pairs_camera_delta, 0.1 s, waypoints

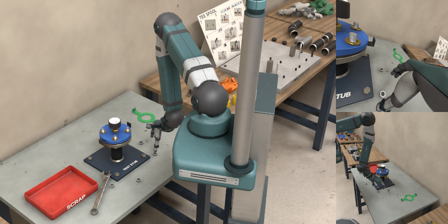R -56 125 2101, -25 82 52, -11 -55 82, 81, tips 15 -2 124, 21 93 125, 4 95 125. Base. Camera 1333, 0 -83 -55

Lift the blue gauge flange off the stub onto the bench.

position x=-38 y=-66 z=-55 rotation rx=+1.1 ry=-6.6 rz=-8.4 grip=-14 thumb thumb_x=+0 thumb_y=+12 thumb_z=+0 index index_x=+0 index_y=-9 index_z=+0 middle middle_x=+0 middle_y=-7 middle_z=+0 | base forward=+0 left=+0 turn_left=+0.0
